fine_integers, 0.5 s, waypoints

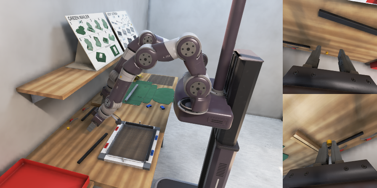R 589 -37 80, 39 -7 -92, 35 93 8, 13. L 551 196 74, 59 -10 -80, 8 99 -7, 50. Base. Camera 114 945 681, 21 -87 -44, -97 -25 4
58937,-3666,8005,5046,26870,107,1343,55108,19646,7447,661,25017,-1170,5000,0,0,0

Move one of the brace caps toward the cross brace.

43855,-11084,7646,5251,26190,-297,6,60650,2362,6975,369,25527,-292,5000,1,-8,-1
